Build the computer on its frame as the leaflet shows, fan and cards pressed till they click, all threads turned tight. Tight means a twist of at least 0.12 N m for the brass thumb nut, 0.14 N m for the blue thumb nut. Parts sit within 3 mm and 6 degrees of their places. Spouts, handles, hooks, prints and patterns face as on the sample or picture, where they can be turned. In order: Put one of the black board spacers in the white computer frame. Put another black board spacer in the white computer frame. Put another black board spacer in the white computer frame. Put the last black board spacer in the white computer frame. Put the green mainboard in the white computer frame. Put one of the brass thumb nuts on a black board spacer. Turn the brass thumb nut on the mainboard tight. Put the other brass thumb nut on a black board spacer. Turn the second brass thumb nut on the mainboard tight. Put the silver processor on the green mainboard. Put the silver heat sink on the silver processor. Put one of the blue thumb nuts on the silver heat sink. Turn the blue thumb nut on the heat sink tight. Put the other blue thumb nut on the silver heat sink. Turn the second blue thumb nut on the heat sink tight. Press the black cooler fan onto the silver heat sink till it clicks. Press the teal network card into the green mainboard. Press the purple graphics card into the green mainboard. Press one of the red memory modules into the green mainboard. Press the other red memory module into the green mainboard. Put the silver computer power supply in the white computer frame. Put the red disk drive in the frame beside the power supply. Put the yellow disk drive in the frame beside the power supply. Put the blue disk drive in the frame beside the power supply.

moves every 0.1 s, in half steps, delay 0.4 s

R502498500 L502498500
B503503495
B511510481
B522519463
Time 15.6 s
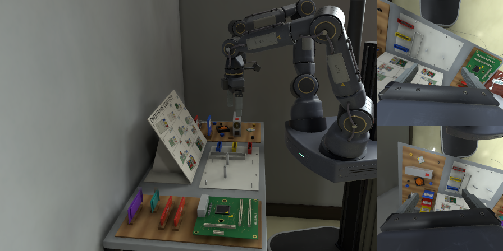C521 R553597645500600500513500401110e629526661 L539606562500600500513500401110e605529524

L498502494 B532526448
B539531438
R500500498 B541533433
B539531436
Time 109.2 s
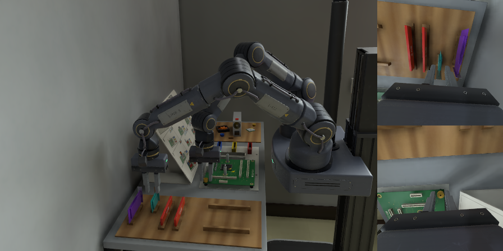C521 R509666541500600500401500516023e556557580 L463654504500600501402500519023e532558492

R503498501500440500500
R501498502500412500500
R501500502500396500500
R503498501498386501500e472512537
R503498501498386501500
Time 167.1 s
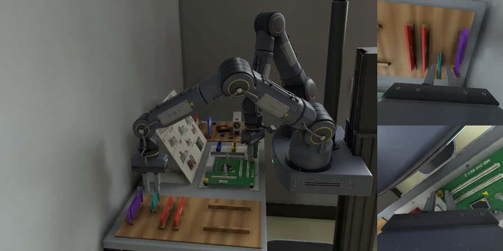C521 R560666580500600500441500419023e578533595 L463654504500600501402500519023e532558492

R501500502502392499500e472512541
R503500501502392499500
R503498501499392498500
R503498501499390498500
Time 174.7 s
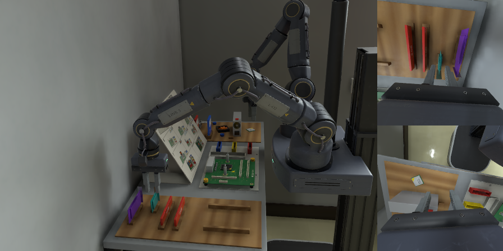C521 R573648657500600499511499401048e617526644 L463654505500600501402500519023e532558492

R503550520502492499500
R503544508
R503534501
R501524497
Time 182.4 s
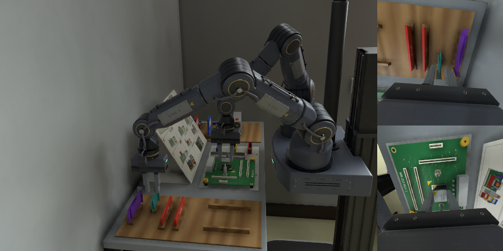C521 R531660566500600500402500519033e585544566 L463654504500600501402500519023e532558492

R501498504
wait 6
R503506501
R503514501
R504524501
R503528501499500498500
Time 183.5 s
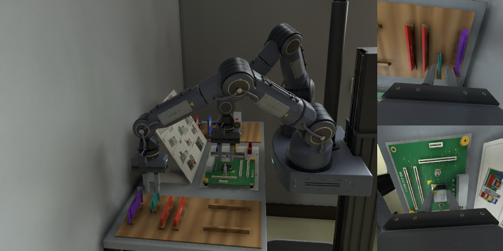C521 R531660567500600500402500519033e585544566 L463654504500600501402500519023e532558492

R503524501
R503518501500500500500
R503510501
R503506501
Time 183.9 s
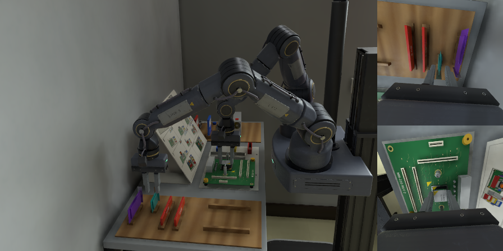C521 R531663567500600500402500519033e584545566 L463654504500600501402500519023e532558492

hold
hold
hold
hold
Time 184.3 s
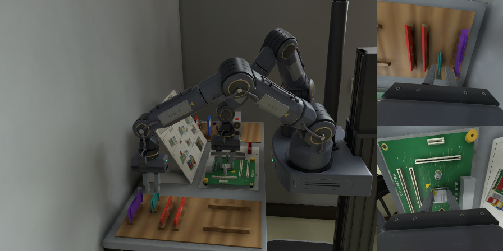C521 R531667567500600500402500519033e581547565 L463654504500600501402500519023e532558492

R503500501500500500510
R503500501500500500509
R503498501
hold
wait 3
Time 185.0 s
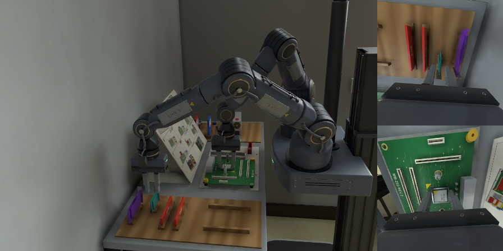C521 R531667567500600500402500520043e581548565 L463654504500600501402500519023e532558492

hold
R503488501
R501476502
R501458508500498500500
R499444517500494500500
R503440533500490500500
R502444550500484500530
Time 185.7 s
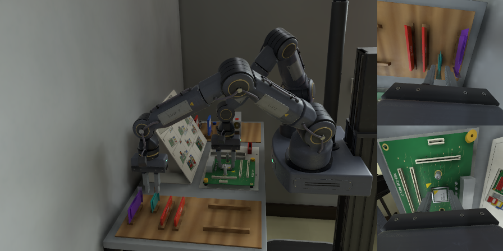C521 R531666567500600500402500519042e581547565 L463654504500600501402500519023e532558492

R499452572500476500500
R499460591500470500500
R497468604500468500500
R498478606500466500500
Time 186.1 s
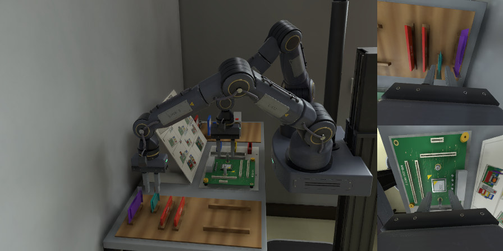C521 R531655571500600500401500515042e586541569 L463654504500600501402500519023e532558492

R497484611502464499500e483480569
R497490611502464499500e482486567
R497492611500464500500e482490572
R493492610501464502500e481492574
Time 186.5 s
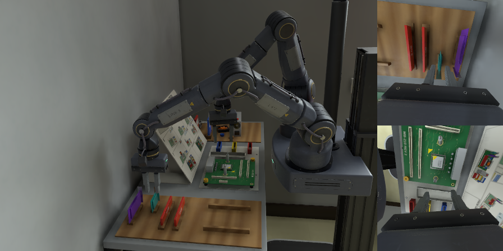C521 R530647590500600500400500493062e586533583 L463654504500600501402500519023e532558492

R489492611501462502500e481496574
R485492611500462500500
R482494609502464499500
R478492609502464499500
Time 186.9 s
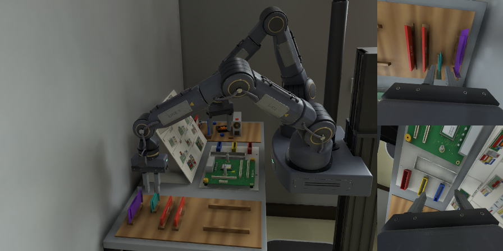C521 R529645613500600500405500467072e582530599 L463654504500600501402500519023e532559492

R476492605500462500500
R471492609501462502500
R469494603501464502500
R466492604500464500500
